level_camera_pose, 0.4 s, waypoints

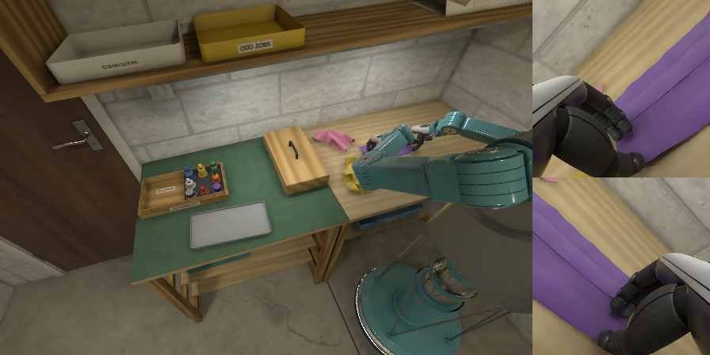R 639 783 865, -1 100 1, -27 -1 96, 27, tips 15 25 125, 21 67 125, 4 68 125. L 455 782 814, 0 100 1, 27 1 -96, 27, tips 15 -26 125, 21 -67 126, 4 -68 126. Base. Camera 1609, -4 75 66, 100 6 0
R660696466499600501473499596027t500500500i500500500m500500500 L614696453500600501527501404027t500500500i500500500m500500500 B500500500

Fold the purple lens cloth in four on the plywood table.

R660696467499600502473498596022t500504499i500497500m500498500 L613696454499600502527502404024t500499500i500501500m500502500
